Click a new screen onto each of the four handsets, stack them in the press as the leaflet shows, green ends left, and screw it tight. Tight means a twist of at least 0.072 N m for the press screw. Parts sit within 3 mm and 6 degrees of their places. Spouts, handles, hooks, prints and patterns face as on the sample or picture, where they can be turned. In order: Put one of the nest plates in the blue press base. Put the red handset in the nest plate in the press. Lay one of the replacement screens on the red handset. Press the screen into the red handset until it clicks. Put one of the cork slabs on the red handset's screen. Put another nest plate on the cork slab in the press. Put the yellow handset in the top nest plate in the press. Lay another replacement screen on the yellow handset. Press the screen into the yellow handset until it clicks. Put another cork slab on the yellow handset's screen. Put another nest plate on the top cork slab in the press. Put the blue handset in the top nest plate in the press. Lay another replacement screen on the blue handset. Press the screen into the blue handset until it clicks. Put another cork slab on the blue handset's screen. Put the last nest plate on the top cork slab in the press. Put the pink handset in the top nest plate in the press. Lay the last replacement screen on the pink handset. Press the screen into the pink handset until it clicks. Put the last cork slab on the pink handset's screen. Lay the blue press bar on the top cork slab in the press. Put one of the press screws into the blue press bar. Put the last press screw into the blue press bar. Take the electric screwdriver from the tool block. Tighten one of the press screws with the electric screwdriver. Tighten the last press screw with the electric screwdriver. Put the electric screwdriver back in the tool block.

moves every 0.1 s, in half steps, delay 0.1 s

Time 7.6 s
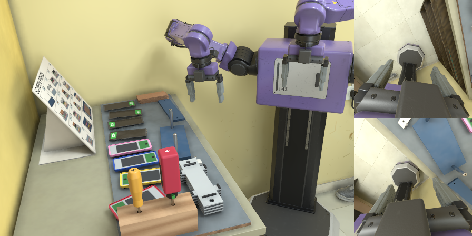C526 R514623525508600500408507539094e492581606 L585602492500600500408500539094e666551515

R486496500
hold
hold
hold
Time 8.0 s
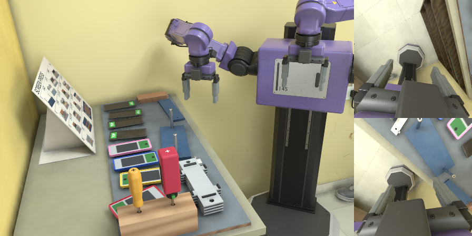C526 R510622525501600500408501539094e492580607 L585602492500600500408500539094e666551515

hold
R504502499502500500500
R510506498506496497500
R517514495511494494500e515472479
R527520492516490489500e525454468
R532524487520490487500e538438457
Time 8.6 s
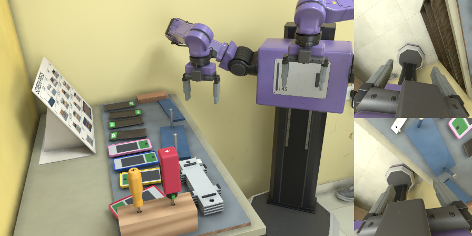C526 R511623525502600503407501538094e493578605 L585602492500600500408500539094e666551515

R534526482522492484500e548428448
R529528479522494484500e561424437
R522526472518498485500e574422433
R510520464512502488500e588424429
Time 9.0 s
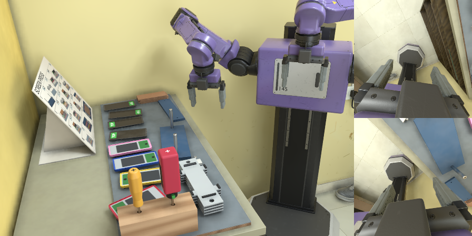C526 R517628523509598516406504533094e501567597 L585602492500600500408500539094e666551515

R499514456505508493500e598428429
R485504448496510499500e606436430
R472494442487510506500e609446436
R461482437482510511500e610456442
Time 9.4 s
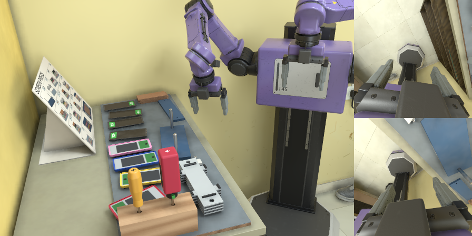C526 R517631516515597521407507536094e516555585 L585602492500600500408500539094e666551515

R458472438479508518500e605468448
R458466442477504520500e594478456
R463464447477502520500e582486466
R471468458481500517500e563490476
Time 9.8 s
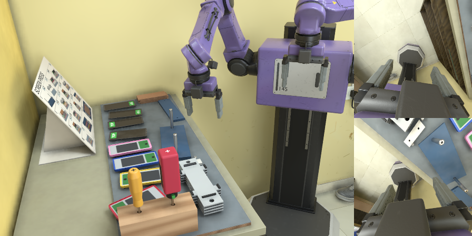C526 R511627506509599510408504540094e534549576 L585602492500600500408500539094e666551515

R479476471486500514500e544494483
R488486486e525498492
hold
R498498498
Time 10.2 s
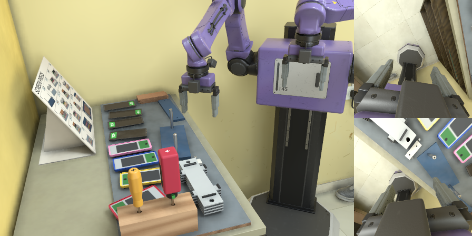C526 R507623500500600500408500540094e543548573 L585602492500600500408500539094e666551515

hold
hold
B502500500
B510500500
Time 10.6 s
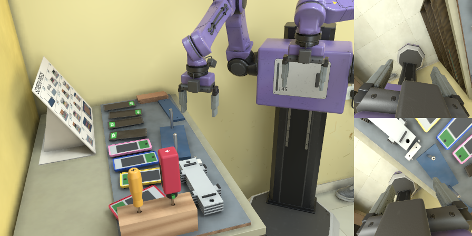C526 R507622499500600500408500540094e543548573 L585602492500600500408500539094e666551515

B523500500
B538500499
B549500499
B557500499
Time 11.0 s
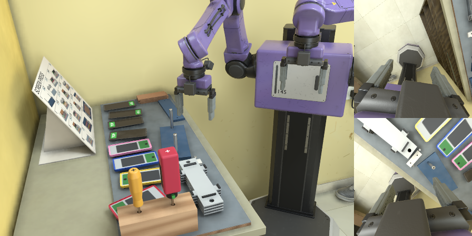C526 R503622490500600499408500540094e540548565 L581602482500600499408500540094e662551507

B561500500
B560500499
B556500499
B547500499
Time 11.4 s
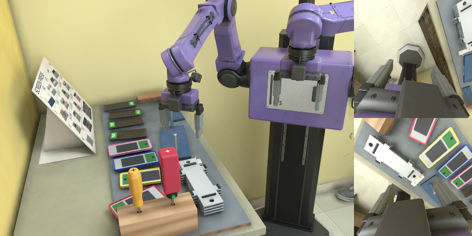C526 R492623466500600500408500540094e529548542 L570602458500600500408500540094e652551483

B536500500
B522500500
B509500499
B501500494
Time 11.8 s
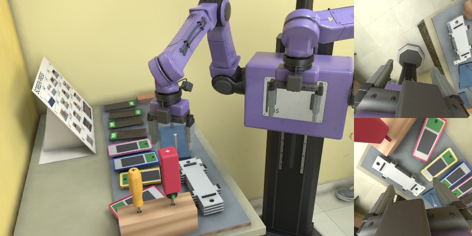C526 R486623453500600501408500540094e523548527 L564602445500600501408500540094e645551468

B499500485
B501500474
R496502499 B502500465
L495502497 B503500456
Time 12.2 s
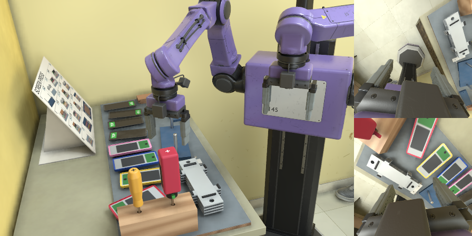C526 R482622460500600500411500545094e522548530 L560602448500600500411500545094e642551466

R498500502 B504500449
L499498504 B504500441
B504500435
R498500502 B505500429
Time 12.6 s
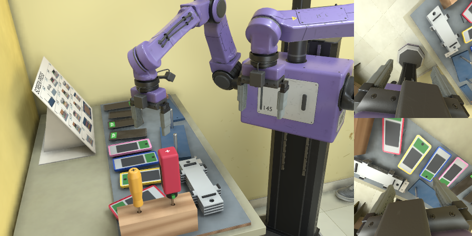C526 R469622478500600500419500559094e520548540 L543602454500600500419500558094e629551460

B505500425
B505500421
L500500502 B505500419
B506500418
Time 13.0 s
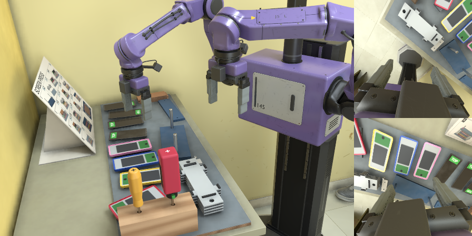C526 R456622508500600500434500575094e520548556 L523602467500600500434500575094e608551454

B506500417
R500500500 B506500418
B505500420
B505500424
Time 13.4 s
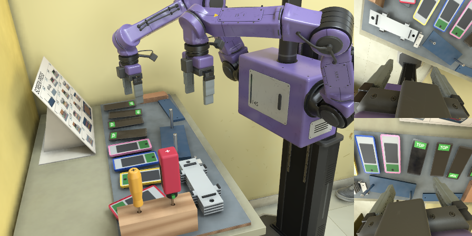C526 R449622542500600500454500589094e523548574 L505602486500600500454500589094e584551453

B505500428
B505500433
B504500439
B503500447
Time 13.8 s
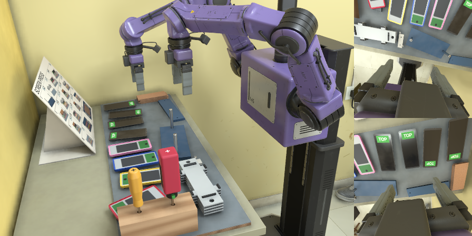C526 R451622572500600500474500597094e530548588 L494602506500600500474500596094e564551456

B503500456
R502498498 B503500464
L501500496 B502500473
R499500496 B501500482
